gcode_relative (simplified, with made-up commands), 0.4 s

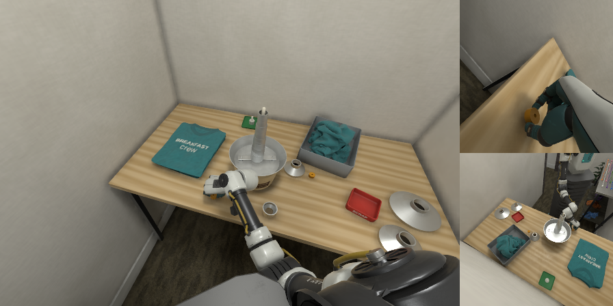R 513 -146 24, 29 -4 -96, 49 86 12, 12, tips 15 27 124, 16 64 125, 7 45 63, -10 43 56, -22 42 51. Base. Head -23 46. Camera 66 -34 750, 64 -27 -72, -39 -92 0

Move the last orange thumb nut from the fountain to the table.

G91 G1 X0.5 Y0.2 Z-5.6 A0.0 B0.0 C0.0 S12.8
M100 (thumb) -1.7 -18.4 4.5
M100 (index) -2.1 17.4 5.0
